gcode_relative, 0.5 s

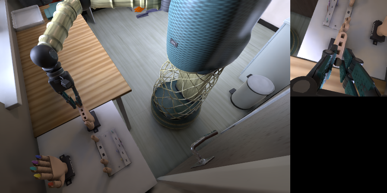R 796 20 189, 2 43 -90, 100 0 3, 17. Base. Camera 672 472 759, -26 -45 -86, -85 53 -2

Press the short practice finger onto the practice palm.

G91 G1 X0.2 Y-0.3 Z0.9 A0.0 B0.0 C0.0 S0.0
